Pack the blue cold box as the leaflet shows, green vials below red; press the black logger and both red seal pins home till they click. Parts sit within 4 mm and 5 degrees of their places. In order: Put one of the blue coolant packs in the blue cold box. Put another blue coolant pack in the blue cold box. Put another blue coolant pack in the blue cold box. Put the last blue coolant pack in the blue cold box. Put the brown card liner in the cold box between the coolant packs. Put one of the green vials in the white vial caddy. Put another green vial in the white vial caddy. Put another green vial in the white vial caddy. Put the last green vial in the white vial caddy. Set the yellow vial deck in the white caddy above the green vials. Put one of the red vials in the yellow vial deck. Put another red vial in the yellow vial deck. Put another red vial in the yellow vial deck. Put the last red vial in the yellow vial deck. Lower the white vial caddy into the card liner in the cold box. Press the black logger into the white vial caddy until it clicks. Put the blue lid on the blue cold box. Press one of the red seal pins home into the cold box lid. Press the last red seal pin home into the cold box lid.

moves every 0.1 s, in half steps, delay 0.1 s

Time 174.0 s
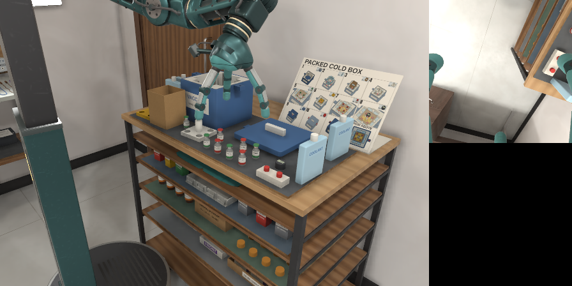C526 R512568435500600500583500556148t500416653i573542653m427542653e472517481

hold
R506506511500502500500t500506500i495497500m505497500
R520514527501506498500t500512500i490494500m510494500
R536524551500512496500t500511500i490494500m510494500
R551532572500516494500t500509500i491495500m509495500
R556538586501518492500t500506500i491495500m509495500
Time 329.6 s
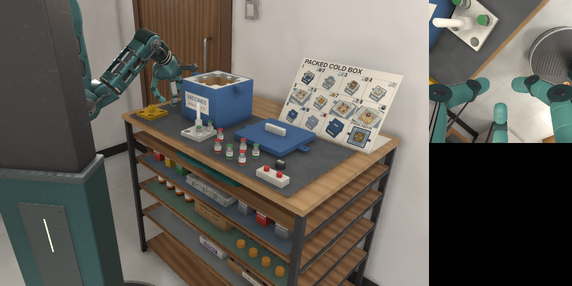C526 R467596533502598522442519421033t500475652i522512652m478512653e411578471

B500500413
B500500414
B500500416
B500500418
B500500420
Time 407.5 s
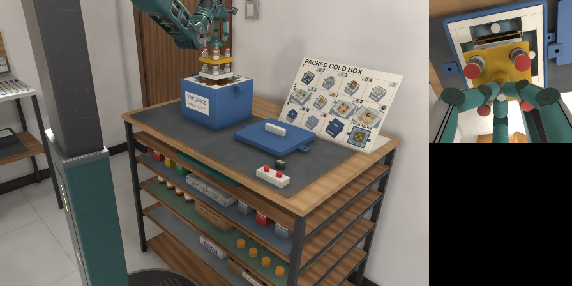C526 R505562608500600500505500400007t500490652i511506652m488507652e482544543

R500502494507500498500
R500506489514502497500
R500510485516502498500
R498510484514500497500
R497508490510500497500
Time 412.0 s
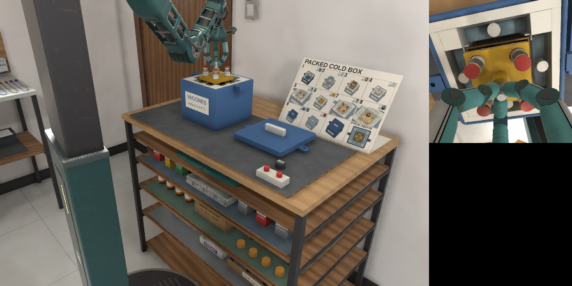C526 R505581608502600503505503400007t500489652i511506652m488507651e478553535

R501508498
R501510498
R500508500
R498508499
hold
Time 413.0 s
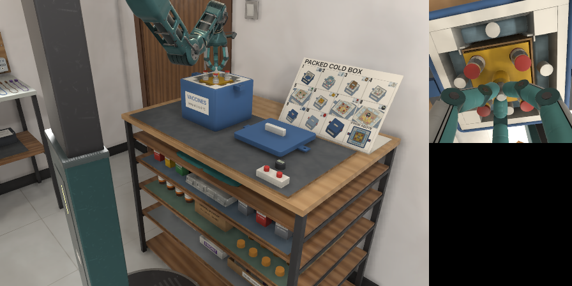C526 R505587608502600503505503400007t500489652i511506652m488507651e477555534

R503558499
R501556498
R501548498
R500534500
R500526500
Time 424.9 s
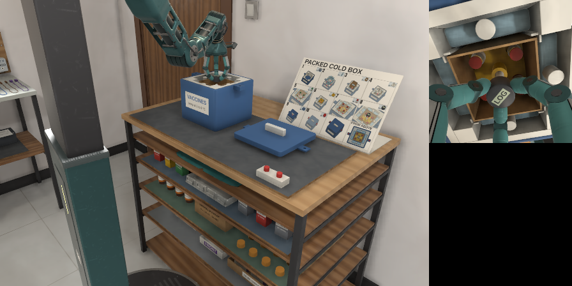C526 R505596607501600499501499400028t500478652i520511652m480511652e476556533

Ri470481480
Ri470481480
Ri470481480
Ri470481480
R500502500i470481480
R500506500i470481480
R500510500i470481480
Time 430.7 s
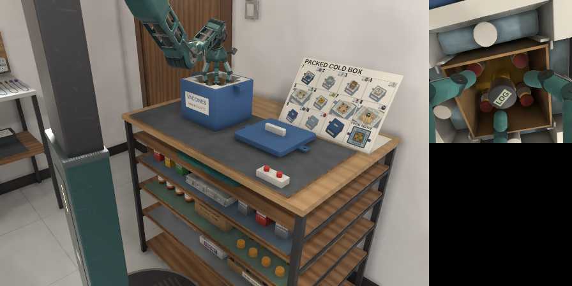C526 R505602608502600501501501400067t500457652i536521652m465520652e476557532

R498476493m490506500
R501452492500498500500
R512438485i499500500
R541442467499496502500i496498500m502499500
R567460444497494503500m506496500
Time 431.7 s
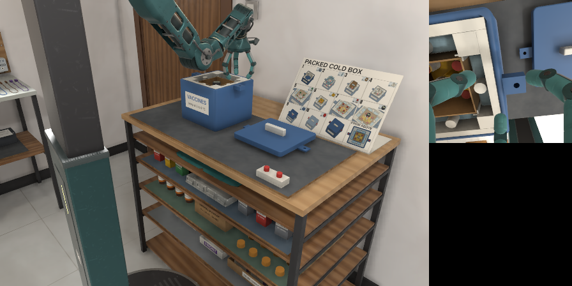C526 R528589587500600500510500401071t500457652i538522653m462522652e488556525

R577526423499490502500
R575532422499490502500
R574534420500492500500
R571534418500492500500
R566534418500494500500
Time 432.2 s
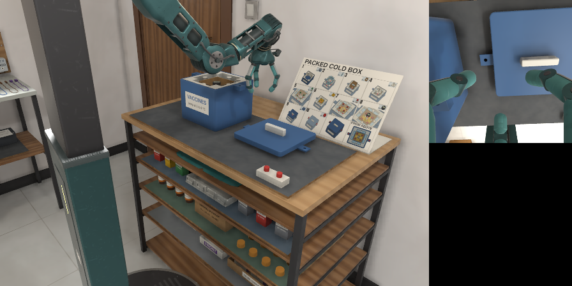C526 R548597566499600499518500402071t500457652i538522653m462522652e498556514

R556530427501494498500
R547526441499494497500
R531518459
R518510475500498500500
R506504490
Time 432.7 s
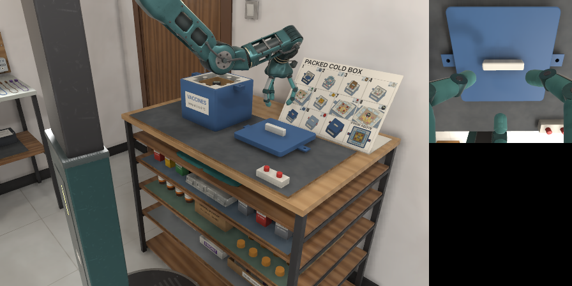C526 R561604550500600499523499403071t500457652i538522653m462522652e505554506

hold
hold
R500502500
R500514500e500512500
R500530500e500530500
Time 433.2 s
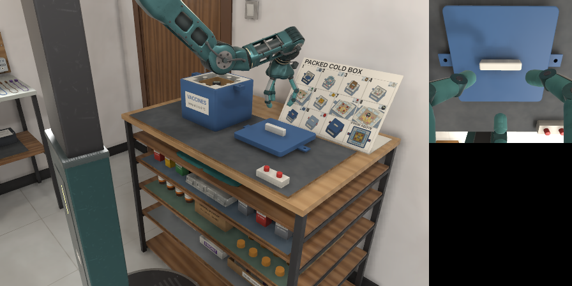C526 R561604550500600500523500403071t500457652i538522653m462522652e506554506

R500544500e500544500
R500552500e500546500
R500552500e498544499
R500546500e500542500
R500534500e500542500
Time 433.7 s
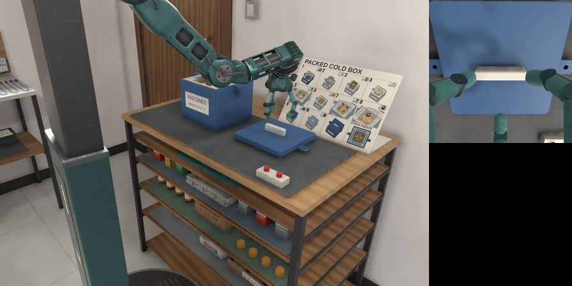C526 R561617550500600500523500403071t500457652i538522653m462522652e506564505

R500516500e502530501
hold
hold
hold
hold
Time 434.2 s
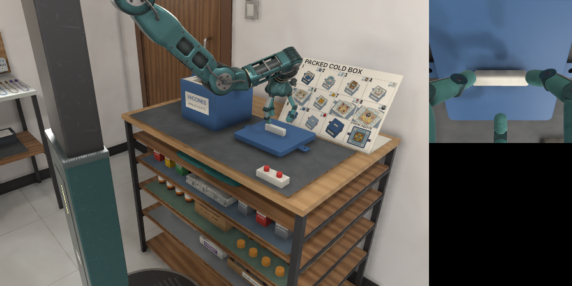C526 R561620550500600500523500403071t500457652i538522653m462522652e506570506

R500512500
R500524500
R498534499
R498538499501500498500
R500536500
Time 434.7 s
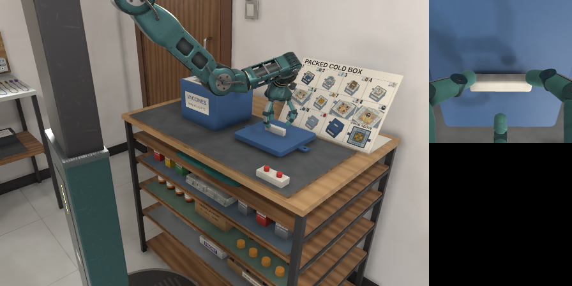C526 R561625550500600500523500403071t500457652i538522653m462522652e505571505

R500528500
R500516500
R500510500
hold
hold
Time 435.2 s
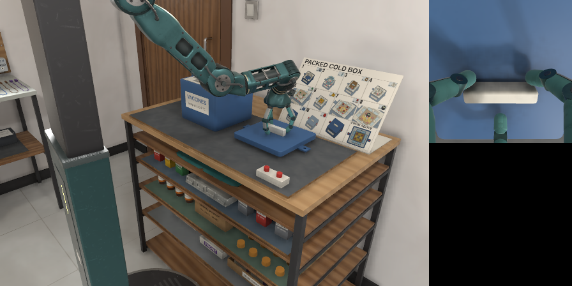C526 R561630550500600500523500403071t500457652i538522653m462522652e505571505

hold
Rt500514500i487493500m512493501
hold
Rm515491499
Rt500505500m516491497
Rt500505500i496498500m516491496
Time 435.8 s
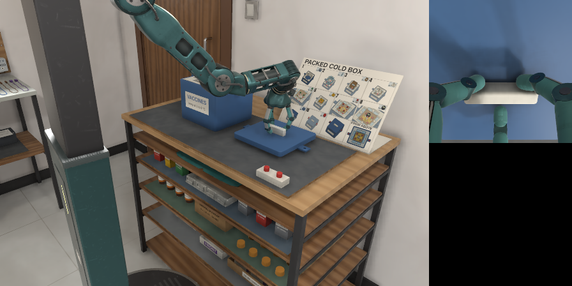C526 R561630550501600500523500403044t500469652i527516653m475514653e505571505

Rt500506500i496497499m515491495
Ri495497499m515492495
Rt500504499m515491493
Rt500503498i496498498m515491492
Rt500503497
Rt500502496i496498497
hold
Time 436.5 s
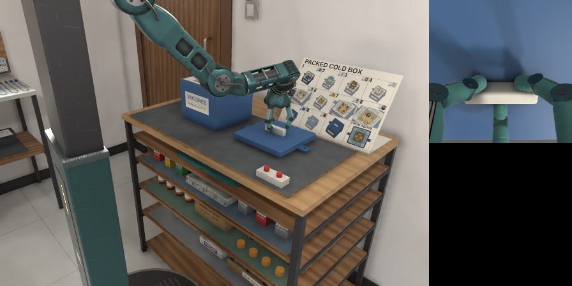C526 R561630550500600500523500403032t500471652i525515652m487508651e505571505

R500496500
R500484500
R502468501
R507442503500502500500
R511418504500504500500
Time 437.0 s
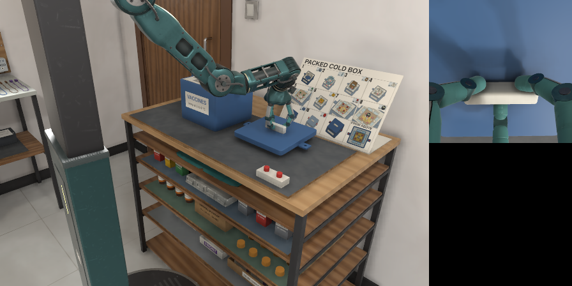C526 R561626550500600500523500403033t500470650i525515652m487508651e505571505

R519402512500506500500
R526396516500506500500
R527392524500506500500
R523392528499508502500
R510394536
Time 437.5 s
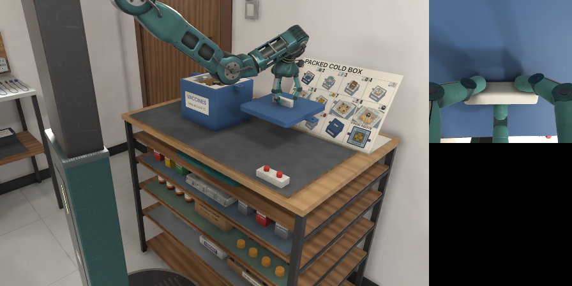C526 R567600554501600500518500402032t500470650i525515652m487508651e512563509

R492396542500504500500
R469408552
R448424561500498500500
R432448570
R422468573500496500500
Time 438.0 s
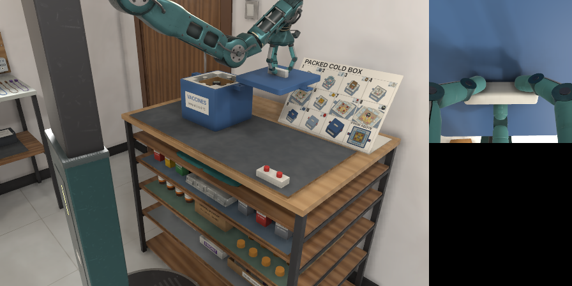C526 R562578565500600500516500401032t500470650i525515652m487508651e515552519

R416486572
R414494572500498500500
R410500570500496500500
R410502566
R408506565502496501500
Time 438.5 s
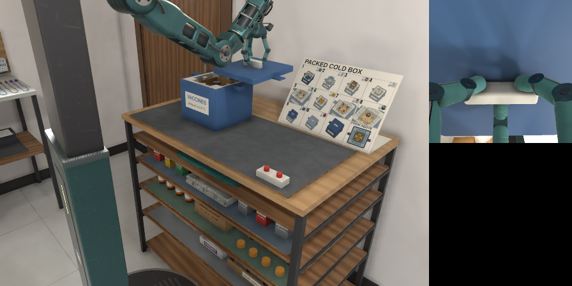C526 R538575586500600499519499402032t500470650i525515652m487508651e504555530

R407508562
R407512562500498500500
R408510559500496500500
R421510549
R436510537
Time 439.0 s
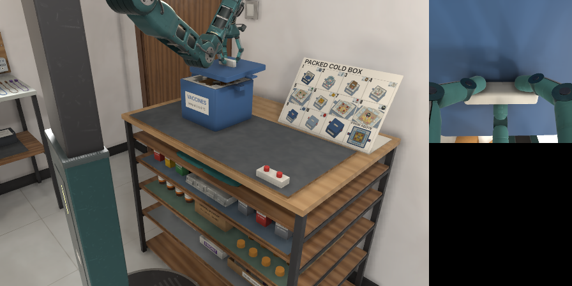C526 R516577601500600499521499402032t500470650i525515652m487508651e490558539

R458506524
R475502514
R487500506
hold
hold
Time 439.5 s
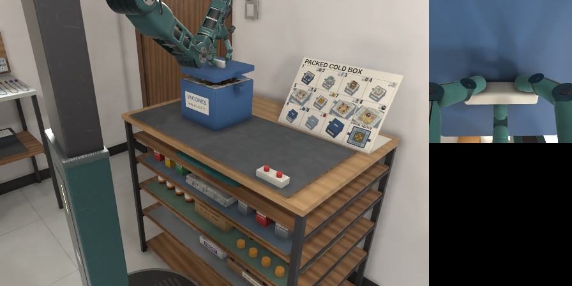C526 R505579607500600500522499402032t500470650i525515652m487508651e484559542

R500496500
hold
R500498500500498500500
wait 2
R500508500497500503500
R500520500493500506500
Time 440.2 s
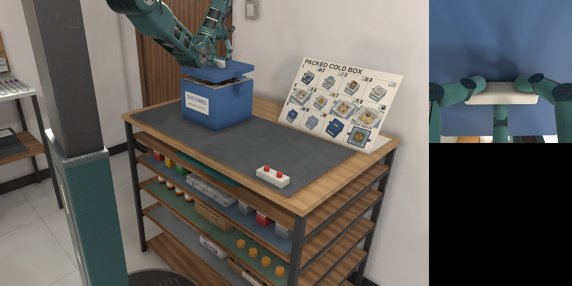C526 R505580608500600499523499403032t500470650i525515652m487508651e484559542

R500524500493500506500
R500524500
R500520500497500501500
R501516498
R500510500
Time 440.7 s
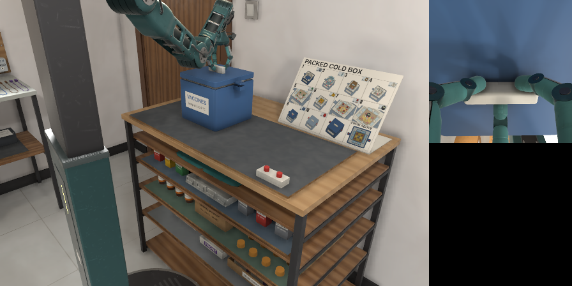C526 R505586608497600495523496403032t500470650i525515652m487508651e484559542

R498508499
hold
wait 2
R501498498t500489500i513508499m491505498
Rt500482500i513507499
Rt500477499i513507499m491505498
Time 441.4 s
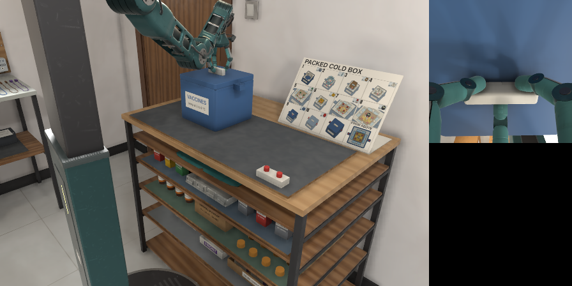C526 R505588608497600495523496403035t500469650i527515651m486508650e483560542

Rt500492501i509505500m489507501
Rt500503501i502501501m495503502
Rt500508502i499499502m498501503
hold
Rt500502501i497499501m502499502
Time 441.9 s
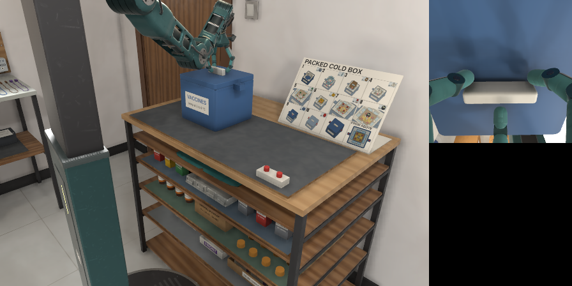C526 R505587608497600495523496403064t500454651i540523651m474515650e484560542

hold
hold
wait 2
R500488500t500505500i495497500m504498500
R501472498t500511500i490494500
R505450487500504500500t500512500i490494500
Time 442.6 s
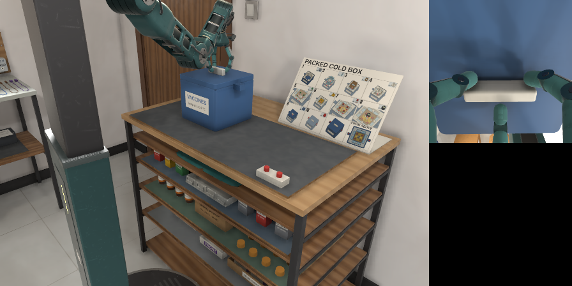C526 R505586608497600495523496403054t500460652i535520653m478513653e484560542

R513442471500506500500t500512500i489494500
R525456441500512500500t500502500i496498499m504497499
R535482415499518502500t500513495i483490492m517490491
R541506400499522502500t500504500i497498500m499500500
R542520398497522501500i499499502
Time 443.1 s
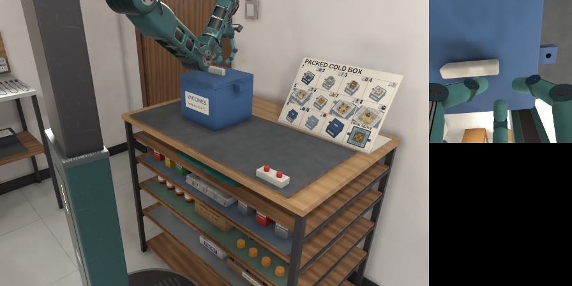C526 R510576596496600496514496401030t500473651i522513651m484509651e488561539

R539530401497522501500t500499501i501500502m497502502
R536536402497520501500t500512495i484491492m515491492
R534540402498522499500t500500501i500500501m498501501
R535542404498522499500t500497502
R535542404498522499500
